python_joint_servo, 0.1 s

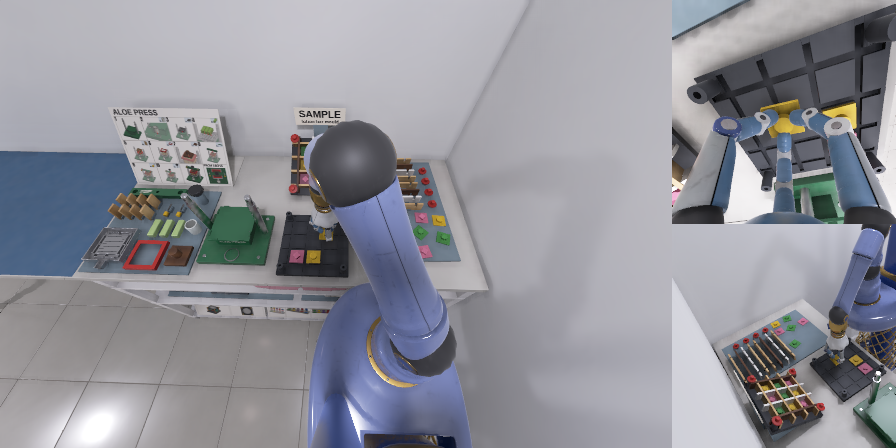R joints -49 30 -23 118 19 35 -119, 413 194 64, 1 -1 -100, -67 74 -1, 19, tips 0 -16 146, 14 8 146, -18 11 146. Torso joints 524. Base. Head 1 57. Camera 10 153 735, 54 1 -84, 2 -100 0
arm.servo_j([-0.848, 0.525, -0.405, 2.058, 0.328, 0.618, -2.081])
arm.gripper.move(0.019)
arm.move_thumb(0.000, -0.016, 0.146)
arm.move_index(0.014, 0.008, 0.146)
arm.move_middle(-0.018, 0.011, 0.146)
torso.move(0.524)
base.move(0.000, 0.000, 0.000)
head.move(0.024, 0.994)

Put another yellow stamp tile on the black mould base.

arm.servo_j([-0.933, 0.560, -0.382, 1.990, 0.330, 0.645, -2.001])
arm.gripper.move(0.005)
arm.move_thumb(0.000, -0.012, 0.144)
arm.move_index(0.010, 0.006, 0.144)
arm.move_middle(-0.013, 0.007, 0.144)
